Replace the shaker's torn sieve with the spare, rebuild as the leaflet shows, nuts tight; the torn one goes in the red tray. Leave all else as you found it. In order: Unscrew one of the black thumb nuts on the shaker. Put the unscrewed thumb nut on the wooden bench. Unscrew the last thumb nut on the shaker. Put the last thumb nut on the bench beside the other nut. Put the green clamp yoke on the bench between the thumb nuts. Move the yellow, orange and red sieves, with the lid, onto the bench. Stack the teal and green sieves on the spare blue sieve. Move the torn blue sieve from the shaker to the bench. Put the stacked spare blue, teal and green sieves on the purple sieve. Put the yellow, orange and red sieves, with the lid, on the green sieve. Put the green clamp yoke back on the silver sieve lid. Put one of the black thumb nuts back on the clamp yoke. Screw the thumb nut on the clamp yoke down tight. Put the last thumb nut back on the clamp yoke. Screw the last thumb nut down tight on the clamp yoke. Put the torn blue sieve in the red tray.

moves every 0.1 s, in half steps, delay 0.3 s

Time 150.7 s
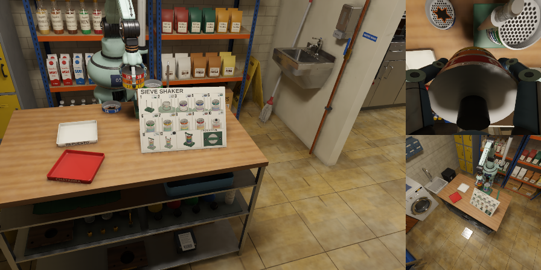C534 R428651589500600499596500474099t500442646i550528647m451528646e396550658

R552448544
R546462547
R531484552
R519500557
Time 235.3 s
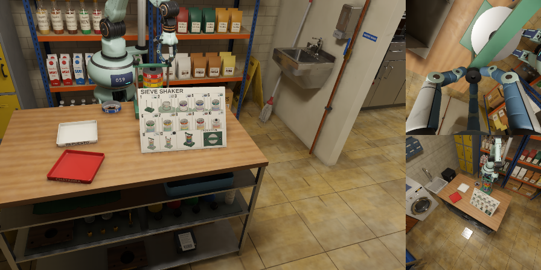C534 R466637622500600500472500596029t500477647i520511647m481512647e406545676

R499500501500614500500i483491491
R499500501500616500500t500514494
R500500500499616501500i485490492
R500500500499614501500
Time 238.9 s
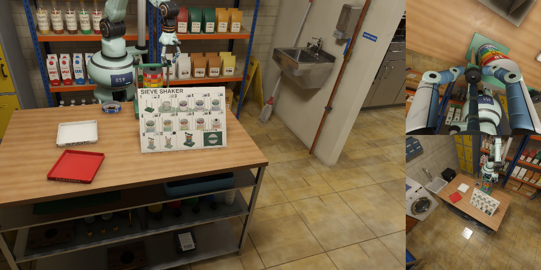C534 R466638622500600500403500474039t500472647i524513646m477514646e405545676

R500500500500384500500
R500500500500384500500
R500500500501384501500
R500500500503386500500
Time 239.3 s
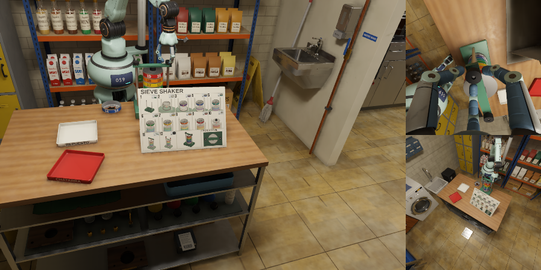C534 R466638622500600500458500409039t500472646i524513646m476514646e405545676

R500500500501386499500
R500500500501384499500
R500500500500384500500
R500500500500386500500
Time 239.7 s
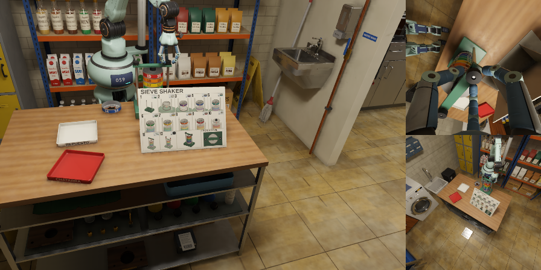C534 R466638622500600500544500410039t500472646i524513646m476514646e406545676

R500500500500384500500
R500500500500386500500
R500500500501386499500
R500500500501386499500
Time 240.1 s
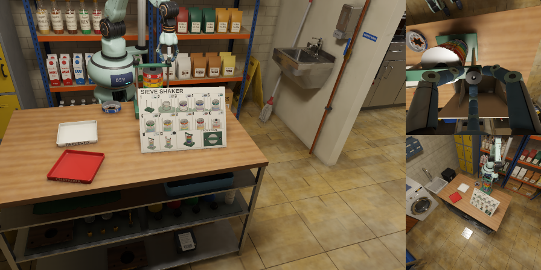C534 R466637622500600500598500478039t500472646i524513646m476514646e405545676

R500500500500382500500
R500500500500382500500
R501500501500384500500
R500500500500386500500
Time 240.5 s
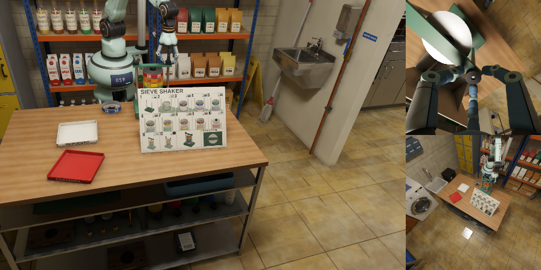C534 R466638622500600500579500561039t500472646i524513646m476514646e405545676

R500500500500386500500
R500500500501386499500
R500500500501394499500
R500500500500434500500
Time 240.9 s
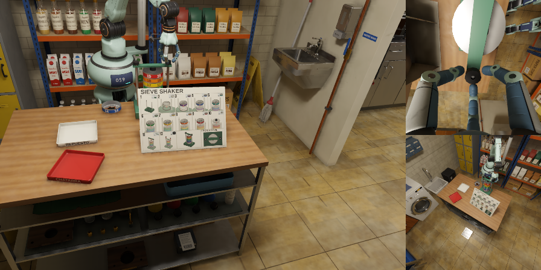C534 R466637622500600500502500600039t500472646i524513646m476514646e406545676

R500500500500476500500
hold
hold
R500500500500504500500t500504500i496498500m504498500
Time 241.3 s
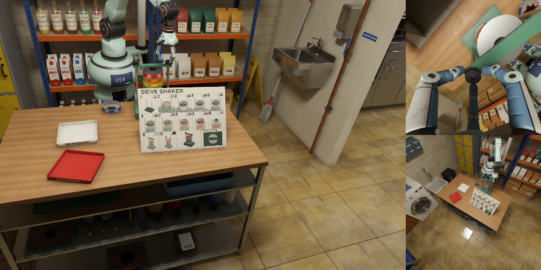C534 R466637622500600500443500582039t500472646i524513646m476514646e406545676

R500500500500506500500
R500500500500508500500t500504500i496498500m504498500
R500500500500518500500t500504500i496498500m504497500
R500500500500556500500t500504500i496498500m504497500
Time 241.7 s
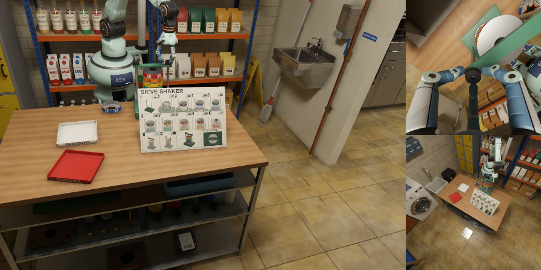C534 R466637622500600500444500583035t500474646i522513647m478513646e406545676

R500500500499596501500t500499500i500501500m504497500
R500500500499614501500t500504498i494497497m505497497
R500500500500616500500t500509496i488493494m511493494
R499500499500616500500t500514494i483490491m515490491
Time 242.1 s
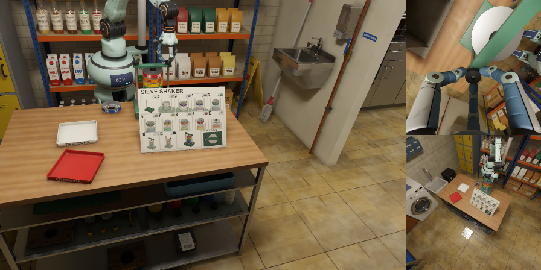C534 R466637622500600500472500596029t500477647i520511647m481511647e405545676

R499500499499616501500i484491492
R500500500499614501500m514489492
R500500500500616500500
R497500500500616500500
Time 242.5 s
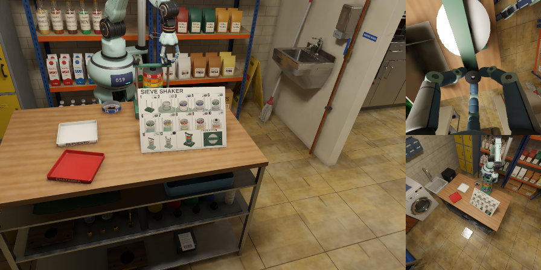C534 R466638622500600500557500582026t500478646i518510646m483512646e405545676

R497500500500616500500
R499500501500614500500
R499498501500616500500
R499500501501618501500
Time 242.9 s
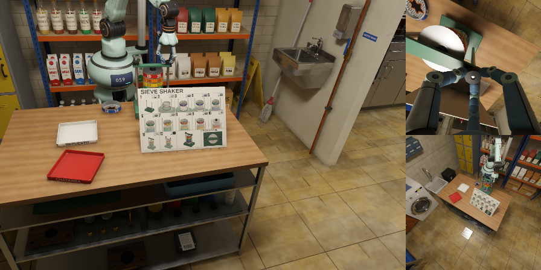C534 R466638622500600500600500508026t500478646i518511646m483512646e405545676

R499500501501614501500m513487492
R499498501499614501500
R499500501499616501500
R499500501500618500500
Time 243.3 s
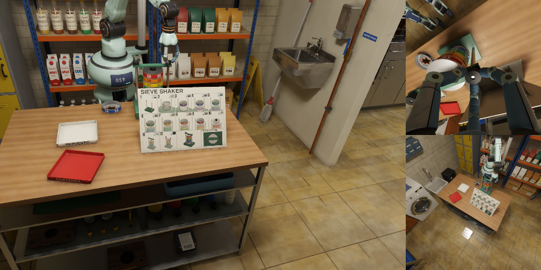C534 R466638622500600500569500427026t500478646i518511646m483512646e406545676

R500500503500616500500
R500500503500614500500
R500500503500616500500
R500500503499618501500i486490492
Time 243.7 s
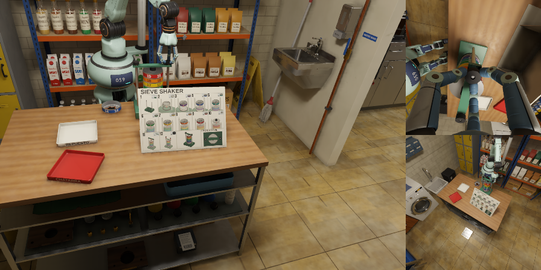C534 R466638621500600500488500401026t500478646i518511646m483511646e406545676

R500500503499616501500
R501500501500614500500
R501500501500616500500
R501500501500616500500
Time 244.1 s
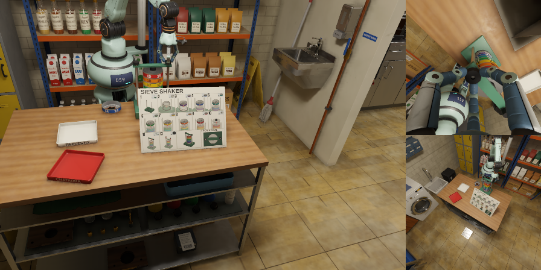C534 R466638622500600500415500447026t500478646i518511646m483511646e406545676

R501500501500608500500
R501500501500566500500
R501500501499524501500
hold
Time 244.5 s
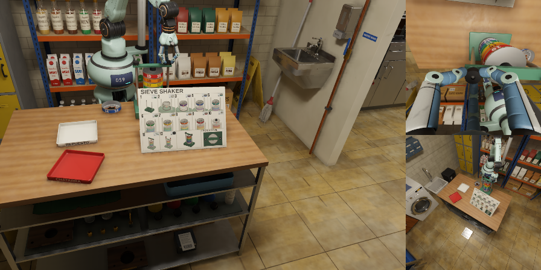C534 R466638622500600500405500531026t500478646i518510646m483511646e405545676

R501500501500500500500
Rt500509496i489492494m510491494
R501498499500498500500t500503499i496497499m503497499
R501498499500496500500t500499500i501501500m499501500
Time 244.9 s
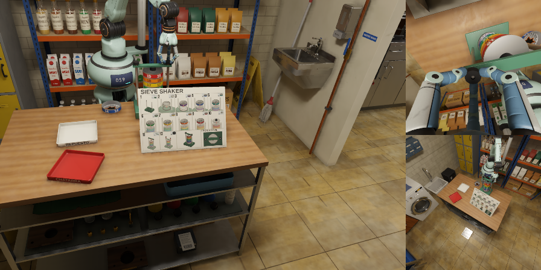C534 R466638622500600500413500549026t500478646i518510646m483511646e406545676

R500500500500492500500t500497500i502502500m497501500
R500500500500480500500t500496500i503502500m497501500
R500500500501442499500
R500500500501404499500t500499500i502501500m497502500
R500500500500390500500i502501500
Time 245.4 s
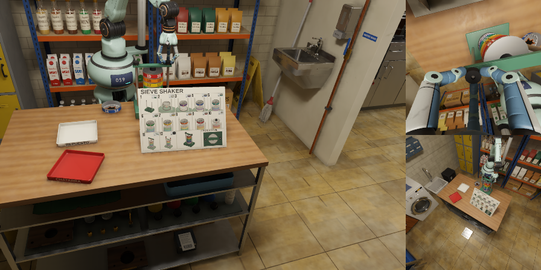C534 R466638622500600500411500546030t500476646i520512646m481512647e405545676

R500500500500388500500m498501500
R500500500500384500500t500499500
R500500500500386500500i501500500m499500500
R500500500501386499500
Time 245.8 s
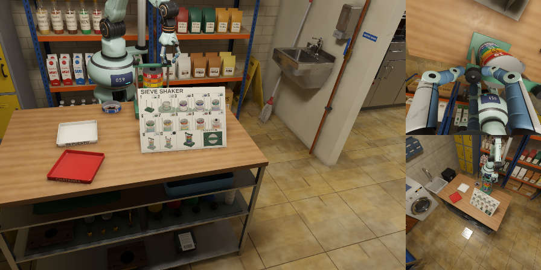C534 R466638622500600500401500485036t500473646i522513647m478514646e405545676

R500500500501384499500
R500500500500384500500
R500500500500382500500
R500500500500384500500
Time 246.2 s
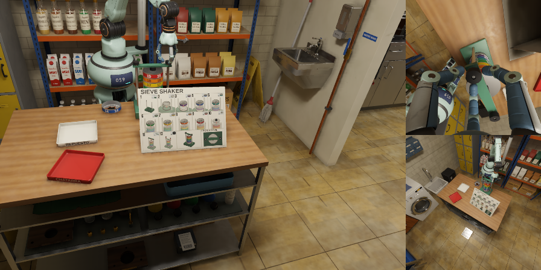C534 R466638622500600500448500414038t500472646i523514647m477514647e405545676

R500500500500384500500
R500500500501384501500
R500500500501384501500
R500500500501386499500
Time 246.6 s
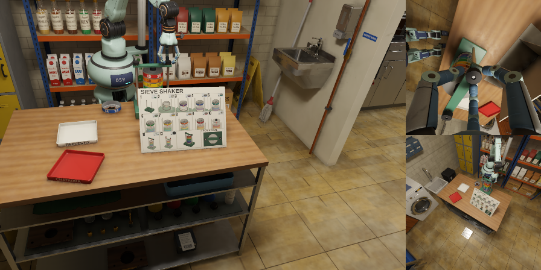C534 R466638622500600500534499406039t500472646i524513647m476514647e405545676

R500500500501386499500
R500500500500386500500
R500500500500386500500
R500500500500384500500
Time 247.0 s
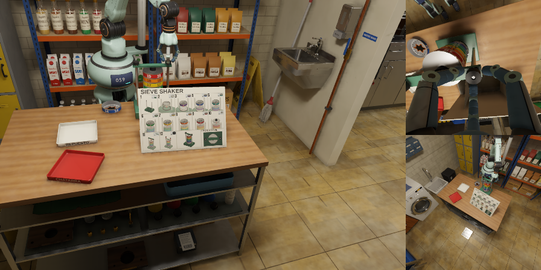C534 R466638622500600500595500468039t500472646i524513647m476514647e405545676

R500500500500386500500
R500500500500386500500
R500500500501384499500
R500500500501382499500
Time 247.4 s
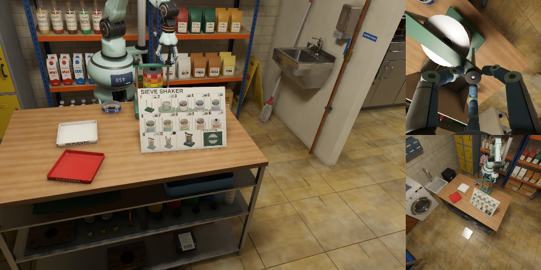C534 R466638622500600500585500553039t500472646i524513647m476514647e405545676

R500500500500384500500
R500500500500386500500
R500500500500394500500
R500500500500434500500
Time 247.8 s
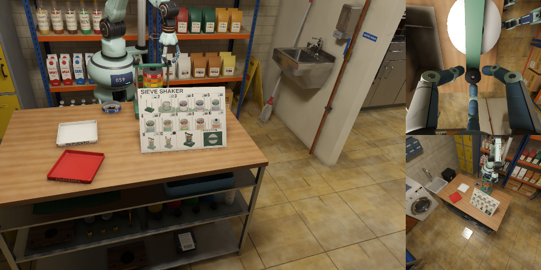C534 R466638622500600500512500599039t500472646i524513647m476514647e405545676

hold
hold
R500500500500500500500
hold
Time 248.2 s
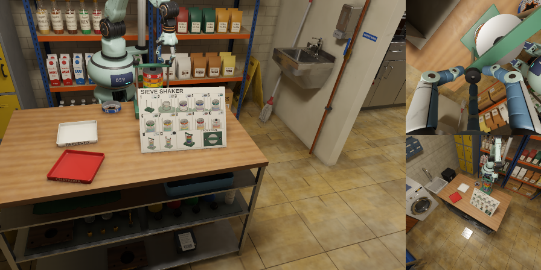C534 R466638622500600500444500583039t500472646i524513647m476514647e406545676

hold
R500500500500502500500t500504500i496498500m504497500
R500500500500504500500
R500500500500508500500t500504500i496498500m504497500
R500500500500520500500t500504500i496497500m504498500
R500500500500556500500t500502500i496497500m504498500
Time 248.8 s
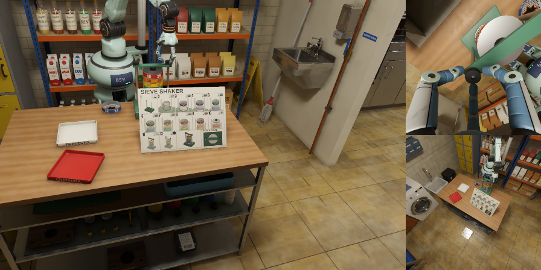C534 R466638622500600500443500582037t500473646i523513647m477513647e406545676

R500500500500592500500t500501500i498499499m502499499
R500502500500608500500t500507497i490495495m510494495
R500502500499614501500t500515493i481491489m518488489
R500500500499614501500t500519491i476488486m523485486
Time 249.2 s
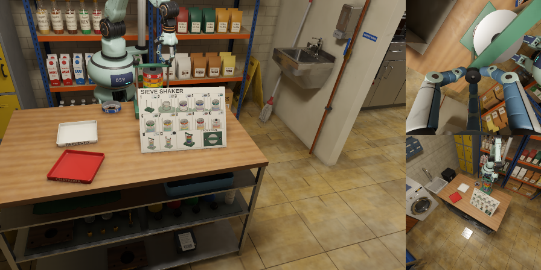C534 R466638622500600500463500593029t500477647i519510647m481511647e406545676

R500498500500612500500m522485486
R500498500500612500500i477489487
R500498500499612501500
R500498500499612501500
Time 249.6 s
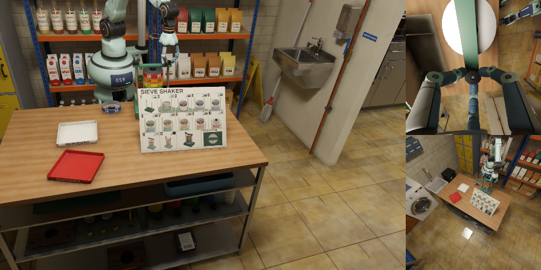C534 R466638622500600500545500589025t500479646i518509646m483511646e406545676

R499498499500614500500
R499498499500614500500
R499498501500606500500
R499498501500586500500
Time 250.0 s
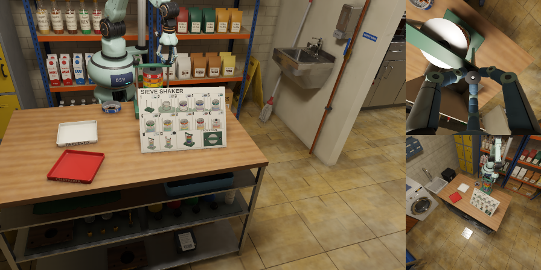C534 R466638622500600500597500524025t500479646i517509646m483511646e406545676

R499498501500562500500
R499498501500548500500i477489487m521484486
R499498501500546500500
R499498501500546500500
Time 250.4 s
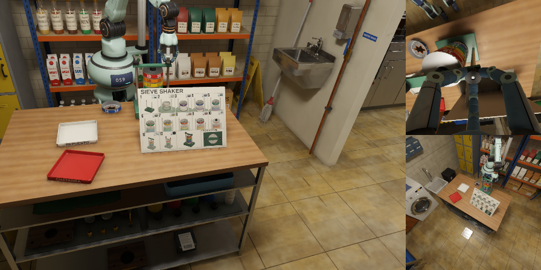C534 R466638622500600500586500450025t500479646i517510646m483511646e406545676

R499498501500544500500
R499498501500546500500
R499498501500548500500
R499498501500546500500
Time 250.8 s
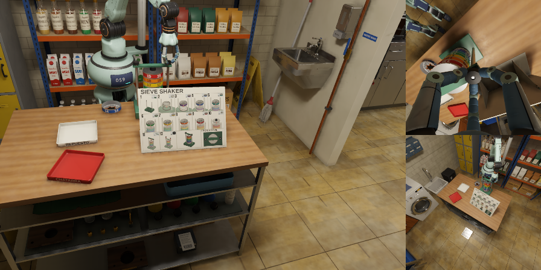C534 R466638622500600500563500422025t500479646i517510646m482511646e406545676

R499498501500544500500
R499498501499546501500
R499498501500544503500
R499498501500534500500
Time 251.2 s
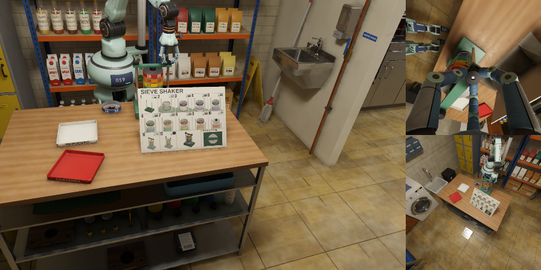C534 R466638622501600500532500405025t500479646i517510646m483511646e405545676

R500500500499484499500i476491486m519482486
hold
hold
hold
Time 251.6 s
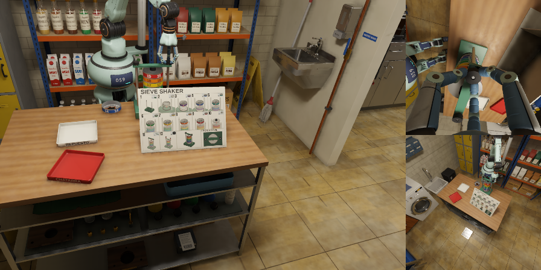C534 R466638622500600500501500400025t500479646i518508646m484512646e406545676

hold
R499500501500510500500t500526485i468484477m531479475
R499500501500522500500t500531480i463481470m537476468
R499498501501534501500t500531480i462480469m537475467
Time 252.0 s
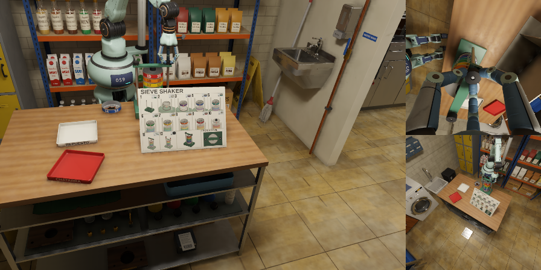C534 R466638622500600499514499401025t500479646i517510645m482510646e406545676

R499498501501542501500
R500498500500546500500i461482468
R500498500500544500500
R500498500500534500500
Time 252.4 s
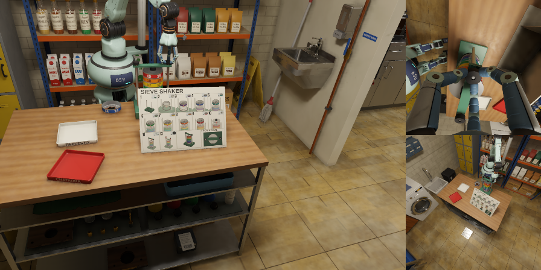C534 R466638622500600500495500400024t500480645i518509645m484511645e406545676

R500498500500524500500i459484468m533471467
R500498500500518500500
R500498500500516500500
R500498500500516500500i458486468m532470468
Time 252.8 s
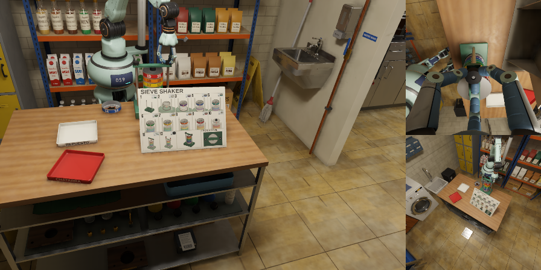C534 R466638622500600500468500405024t500480645i519507645m486513645e406545675

R500498500500518500500
R500498500500518500500
R500498500500518500500i457488468m531468467
R499498501500516500500
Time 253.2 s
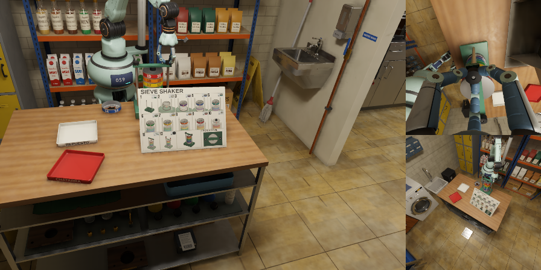C534 R466638622500600500458500409024t500479645i519507645m486513645e406545675

R499498501500516500500i458490469m531466466
R499498501500518500500
R499498501500520500500t501531480i458492470m530464466
R497498503500530500500
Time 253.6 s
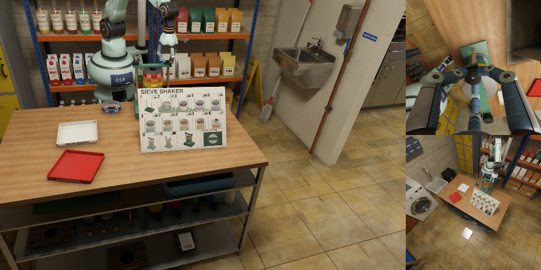C534 R466638621500600500447500415024t500480645i518505645m486515646e406545675

R497498503500538500500t501531480i458495470m529463465
R497498503500534500500
R499500501500494500500t501531480i457497471m527460465
hold
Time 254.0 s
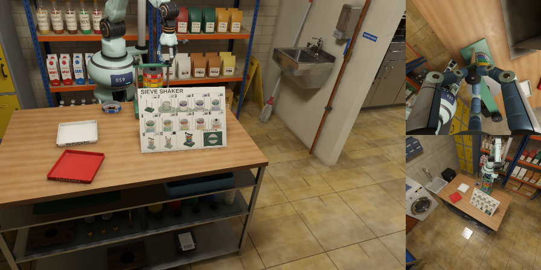C534 R466638621500600500433500426024t500480645i519503645m487516645e406545675

Rt501531480i457498471m527460464
hold
hold
R499500501500500500500t501531480i458499472m528459464
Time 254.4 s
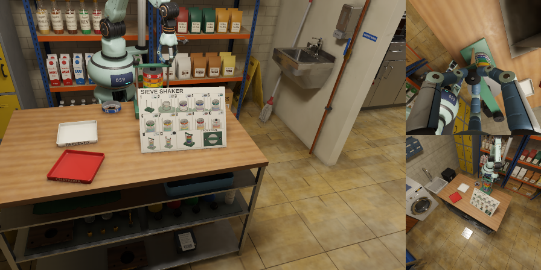C534 R466638621500600500433500426023t500480645i517505645m485515646e406545675

Rt501531480m528458463
Rt501530480i458499472
Rt501530480
Rt501527484i461495474m530463466
Rt501512494i486495493m517484489
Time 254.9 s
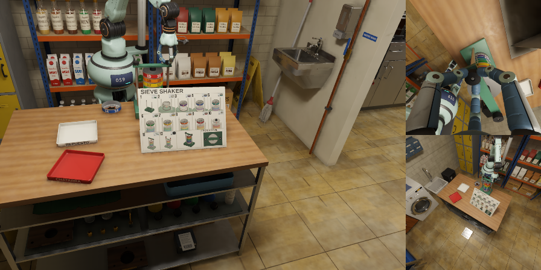C534 R467638621500600500434500425023t500480645i517506645m485515646e406545675

R501498501500504500500t500501500i523490509m499502501
Rt500497500i530498514m499508501
Rt500495500i526502510m496506500
Rt500484501i533515509m487510500
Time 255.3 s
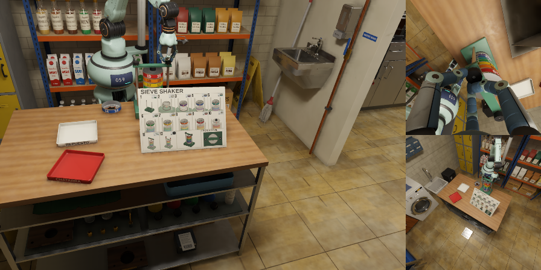C534 R466638622500600500433500426018t500480645i492508633m482507645e406545675

Rt500472501i548525507m477513500
Rt500465501i564535502m470516500
Rt500467500i573541492m469515500
Rt500480500i528517497
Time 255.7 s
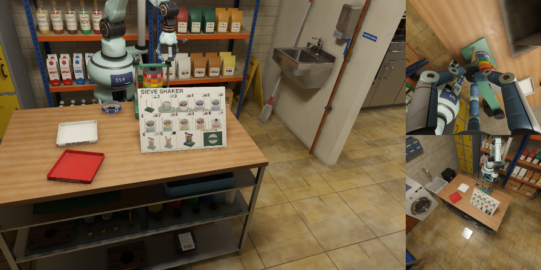C534 R466637622500600500432500427035t500468646i512506639m475518646e406545676

Ri498500502
Ri484492507
Rt500499500i488494505
hold
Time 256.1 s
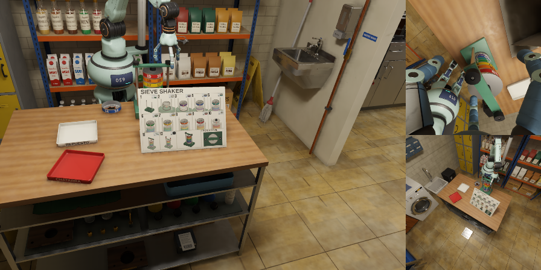C534 R466638621500600500432500427132t500432647i576542640m442534647e406545675

hold
hold
hold
R500484500
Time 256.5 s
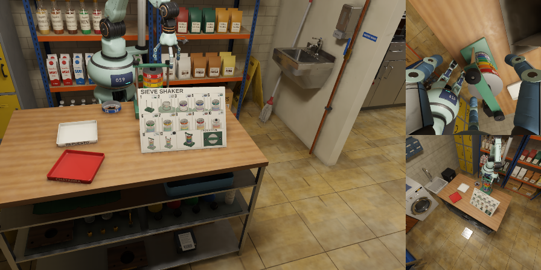C534 R466638621500600500432500427124t500430647i561535647m440535647e406545675

R500462500
R496454502500496500500
R489454503500492500500
R469462507500486500500
R447472511500480500500
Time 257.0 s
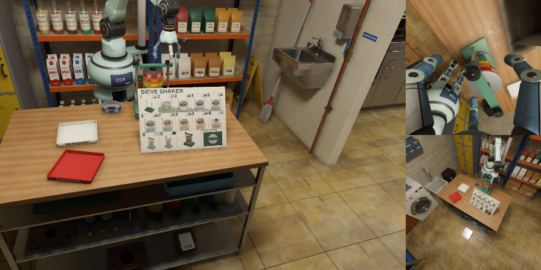C534 R466634622500600500432500427124t500430647i561535647m440535647e405544676

R423486517500470500500
R409498521500462500500
R405508519501456501500
R403518518501452501500
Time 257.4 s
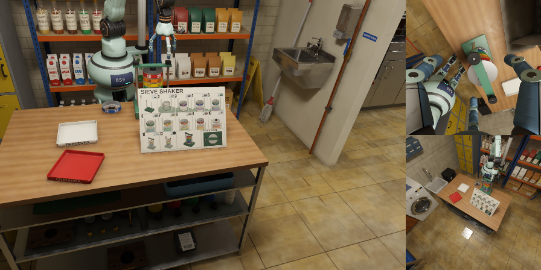C534 R459626623500600500440500420124t500430647i561535647m440535647e398540681

R402530517500446500500
R404538514500444500500
R410548508500440503500
R419556500500440503500
